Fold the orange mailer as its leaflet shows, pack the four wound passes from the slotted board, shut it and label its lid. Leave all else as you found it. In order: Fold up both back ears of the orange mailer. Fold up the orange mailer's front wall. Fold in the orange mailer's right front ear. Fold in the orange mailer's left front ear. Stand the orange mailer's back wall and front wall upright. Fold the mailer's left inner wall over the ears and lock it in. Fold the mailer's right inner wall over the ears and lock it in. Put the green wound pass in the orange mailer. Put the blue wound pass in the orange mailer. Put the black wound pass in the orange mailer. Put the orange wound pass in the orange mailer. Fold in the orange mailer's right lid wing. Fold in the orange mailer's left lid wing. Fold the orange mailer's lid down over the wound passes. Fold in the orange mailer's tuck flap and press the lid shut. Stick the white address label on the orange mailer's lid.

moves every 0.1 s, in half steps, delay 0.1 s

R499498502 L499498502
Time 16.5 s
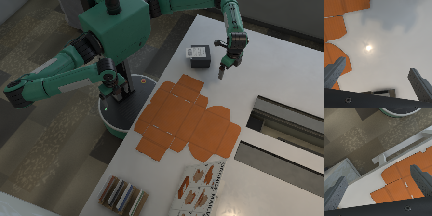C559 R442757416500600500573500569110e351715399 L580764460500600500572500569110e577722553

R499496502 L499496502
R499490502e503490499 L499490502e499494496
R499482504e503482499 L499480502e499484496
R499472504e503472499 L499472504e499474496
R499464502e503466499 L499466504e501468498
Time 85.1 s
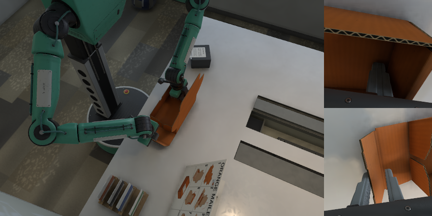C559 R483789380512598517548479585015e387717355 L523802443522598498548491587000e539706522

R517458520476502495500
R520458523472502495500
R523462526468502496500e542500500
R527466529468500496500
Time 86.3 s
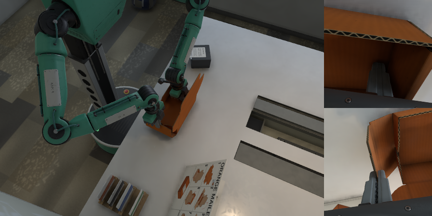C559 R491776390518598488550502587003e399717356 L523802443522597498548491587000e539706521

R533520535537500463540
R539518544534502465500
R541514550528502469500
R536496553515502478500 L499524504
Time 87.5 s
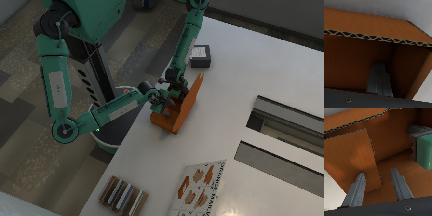C559 R507781414548588506546469583044e400730364 L523802443522597498548491587000e539706521

hold
hold
R501520498495500503460
R499540496487500507460
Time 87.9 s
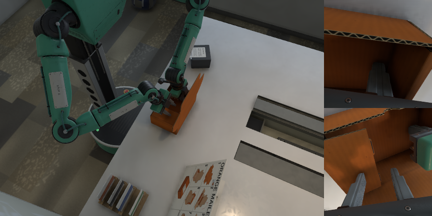C559 R507781414548588505546470584042e400730364 L523802443522597498548491587000e539706521

R498554493478500510468
R497558489471500512500
R495556484467500513500
R494548479467502513500
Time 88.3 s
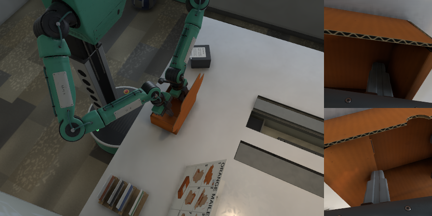C559 R506792412542590490547488587000e404734368 L523802443522597497548491587000e539706521

R492544479467502513500
R490538478468500515500
R487526475475500513500e523500507
R486512471482500509500
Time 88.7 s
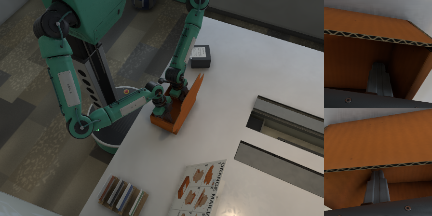C559 R504801408533589469547513587000e410738372 L523802443522597497548491587000e539706521

R483502467487500507500
R483494467490500505500
R484492466490502505500
R483494461487502507500
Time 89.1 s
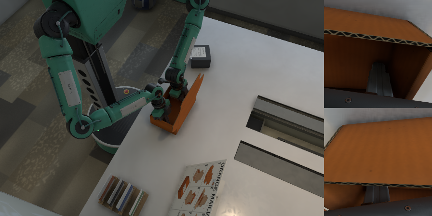C559 R502802403529588462546522586000e411737371 L522802442522598496549493587000e539706521

R485496466
hold
hold
hold
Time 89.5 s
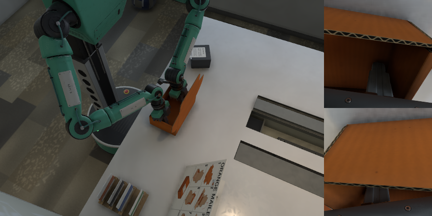C559 R501802401528587460545525586000e410736371 L522802441521598495549494587000e539706521

hold
hold
hold
hold
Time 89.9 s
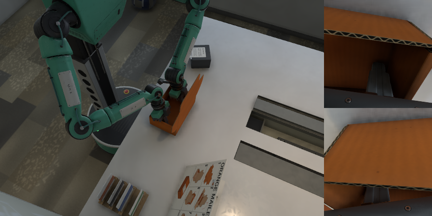C559 R500802401528587460546525585000e410736371 L522802441521598495549494587000e539706521

hold
hold
hold
hold
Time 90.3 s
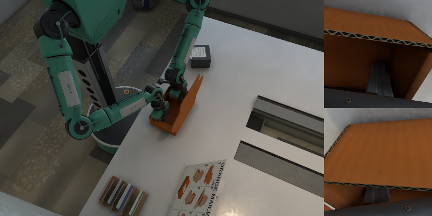C559 R500802401527587460546525585000e410736371 L522802441521598495549494587000e539706521

R505494491494500492500 L503526511
R513492498493498483500 L501526504
R520490498490496478500 L499526502
R521490494486494477500
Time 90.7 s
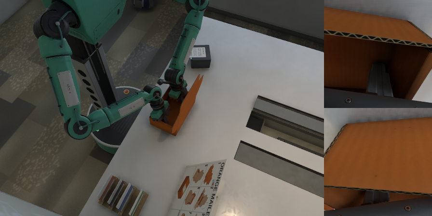C559 R502801401534584458547524585000e409736371 L522802441522598496548492587000e538706520

R514502494489494482500 L499524504
R506512494e496502499
R501520496497498495500e498502499
R499526496498500493500
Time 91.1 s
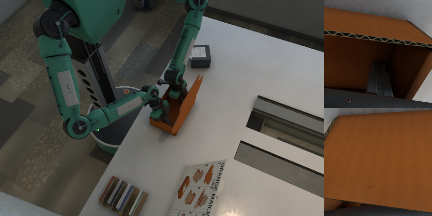C559 R504800400543578454546525585000e408737371 L522802441522597497548492587000e538706520

hold
hold
hold
R497518491497498497500
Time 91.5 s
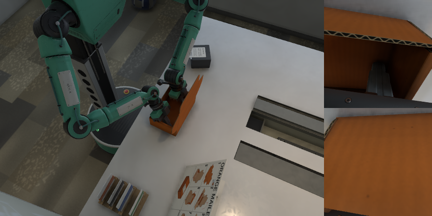C559 R504801400543577453546526585000e408737371 L522802441522597497548492587000e538706520

R495516484492498500500
R490514478489500501500
R489512474489500501500
R491512476492500498500
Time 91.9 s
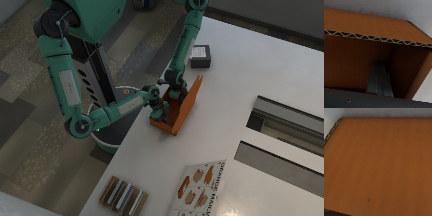C559 R503801399540576449544533583000e409737372 L522802441522598497548492587000e538706520

hold
hold
R493508481503500497500
R492502479505502497500
R493496481507502498500
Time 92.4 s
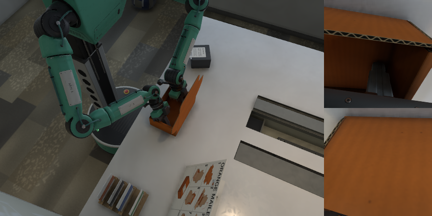C559 R503801399539575447544535583000e410737372 L522802441522598496548493587000e538706520

R495494484509500499500
hold
hold
hold
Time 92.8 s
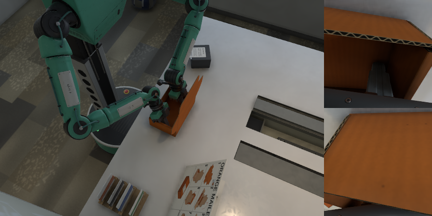C559 R502801397538579451545531584000e408736370 L521802440522598496548492587000e538706520

hold
R497504489494500494500
R497512489490498491500
R497520491
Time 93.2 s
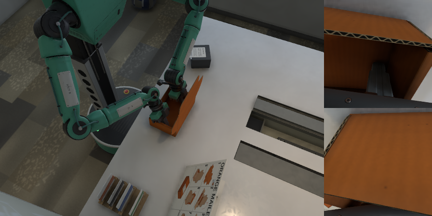C559 R502801397539578451545531584000e408736370 L521802440522598496548493587000e538706520

R497526491495500496500
R497526491
hold
hold
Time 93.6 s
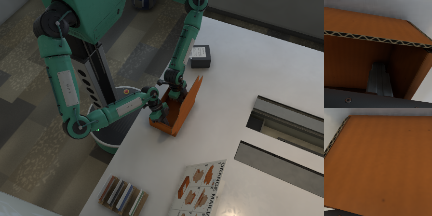C559 R502801397541576449544533584000e408737371 L521802440522597496548493587000e538706519

hold
hold
R498524493500502494500 L500524506
R501526498502502494500 L499524502
hold
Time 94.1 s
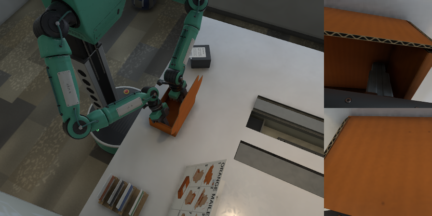C559 R502801397541576449544533584000e408737371 L521802440522597496548493587000e538706519

R501524498502502494500
R497510501513506500500e495496496
R496496505524508503500e495486488
R498484508529508507500
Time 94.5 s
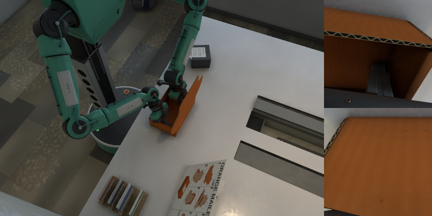C559 R502802398539579452544529585000e408736370 L521802440522597497548492587000e537706519

R497478510530506511500
R494488513528506517500
R492502512527506521500
R495510511526504523500
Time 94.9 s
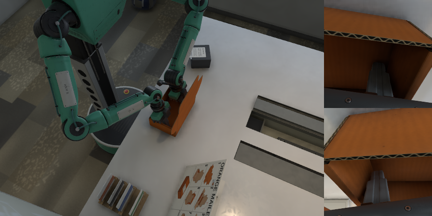C559 R501799399529590468547516587000e408733368 L521802440522598498548491587000e537706519

R493512508523504522500
R496508507515502513500
hold
hold
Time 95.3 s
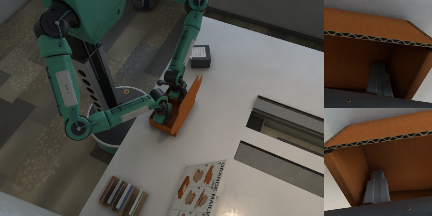C559 R500801401515597482548509587000e410733368 L521802440522598498548491587000e537706519

hold
R500474508503500499500 L493492496496500501500e503492499
R499448516507500498500 L486458491493498502500
R497430516508500496500 L486424491493498502500
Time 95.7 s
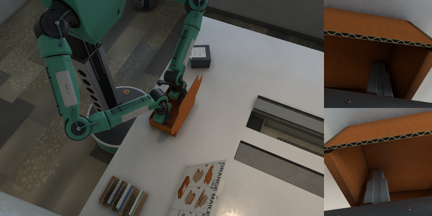C559 R500800402515597483547508588000e410733368 L521802440521598497548492587000e538706519

R491428510506500495500 L487412502493500502500
R490424505506500495500e494470477 L491408508492500504500e524450524
R491432503507500498500 L495414511492500504500e521452526
R496458501 L500446506e512468514
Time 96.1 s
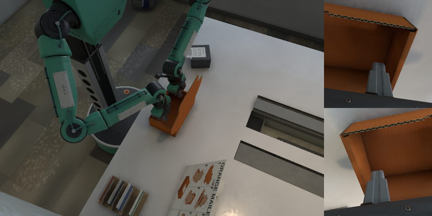C559 R499785404518598488548502588000e408728364 L518785439519598492548498588000e542697523

R499486502 Le503494505
R499500502 L499500502
hold
hold
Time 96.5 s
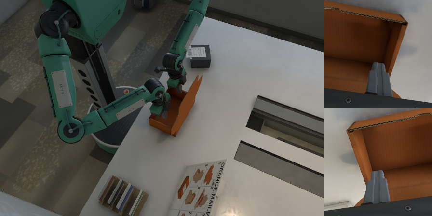C559 R499779403518598490548500588000e408725362 L518778439519598490548500588000e544693525

hold
R496500505 L499498504
R496500505 L498498506
hold
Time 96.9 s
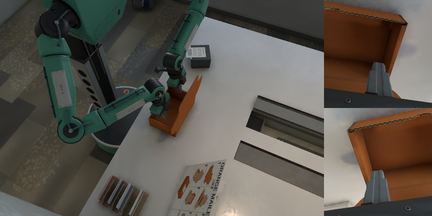C559 R498779404518598490548500588000e407725362 L518778440519598490548500588000e544693525

L499500504
hold
hold
R476476490512524508534 L513488538493500510500
R455454476524546516500 L530478572485500521500e529488614
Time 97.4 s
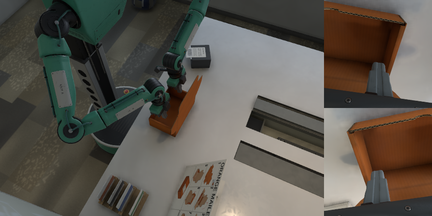C559 R498779404517598491549499587000e407725362 L518778440518598490548500588000e544693525

R448446452526558517500 L538472592482502524500
R451452430521560515500 L537472591482502524500
R458464401512558510500 L533474588484502524500
R467474385505554506500 L529476580485500522500e495486624
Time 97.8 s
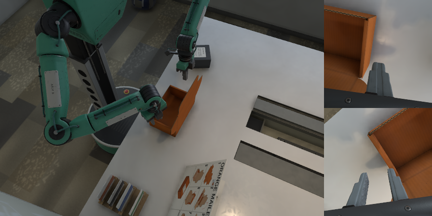C559 R488769391505600503581494559034e398721358 L526772459501597478547519586000e549691552

R471478378501550503500 L520484550491500514500e494490574
R474478375499550502500 Le497498522
R472480374499550502500 L497500501
R472480374499548502500
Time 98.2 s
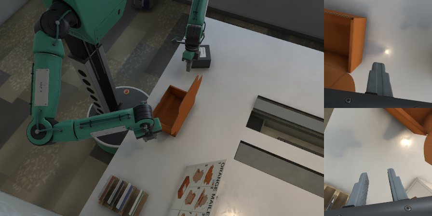C559 R482765365504600502597496525034e387714354 L530770467493596472545528585000e548689570

R473478378499548504500
R473476378499550504500
R474478381499550504500e500478492
R473480378499548502500
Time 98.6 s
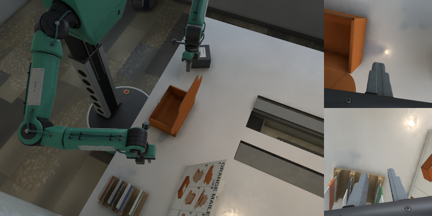C559 R476761338502600501599498489034e383709352 L530769467493596473545528585000e548689570

R474478377497548501500
R474480387497546503500
R483486432499530502500
R494494479
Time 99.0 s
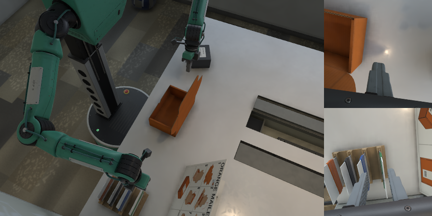C559 R471757314500600501590500457034e384705351 L530770467493596473545527585000e548689570

R499496502
hold
hold
hold
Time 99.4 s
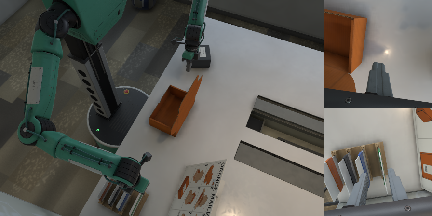C559 R471757313500600501589500455034e385705351 L530770467493596473545528585000e548689570

R499498502
R501496503
hold
hold
hold
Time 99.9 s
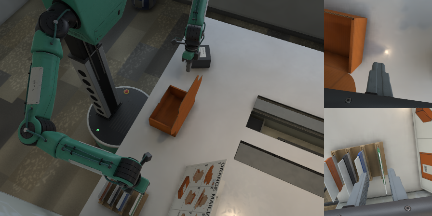C559 R471757313500600501589500455034e385705351 L530770467493596473545527585000e548689570

R496532492
R495564484
R494576486
R497570491
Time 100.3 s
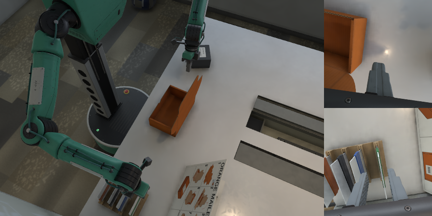C559 R470765310500600501589500455034e386707351 L530770467493596473545527585000e548689570

R497562495498500499500
R498552499
R499528504
R499508504
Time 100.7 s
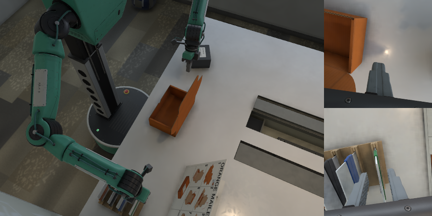C559 R470778309500600501589500455034e388712353 L530770467493596473545527585000e548689570

hold
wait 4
R499494504
hold
hold
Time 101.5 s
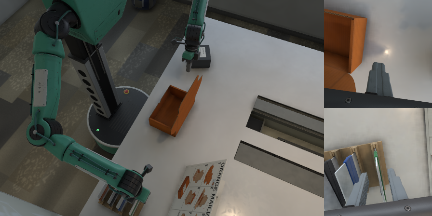C559 R470778309500600500589500455034e388712353 L530770467493596473545527585000e548689570

hold
R499498502500500500466
hold
hold
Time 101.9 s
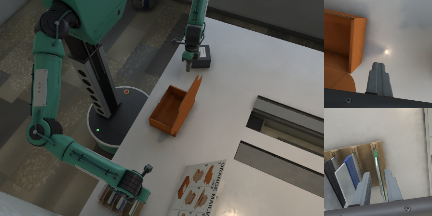C559 R470778309500600500589500455013e388712353 L530770467493596473545527585000e548689570

hold
R499484504e504490495
R499462504
R499428502
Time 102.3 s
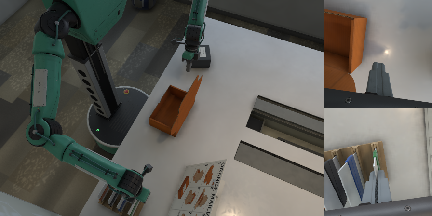C559 R470777309500600501590500455001e388711353 L530770467493596473545527585000e548689570

R499396504
R498376508
R500370513
R509392538500500500500
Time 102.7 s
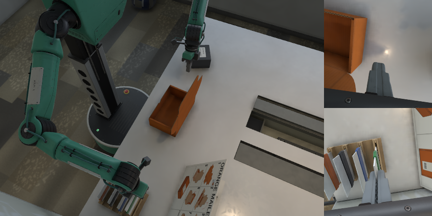C559 R470755309501600500589500455001e385705351 L530770467493596473545527585000e548689570

R520428577499500497500
R529466610497500495500e496500501
R533486623497502495500e499510504
R534496626497502495500e509516505
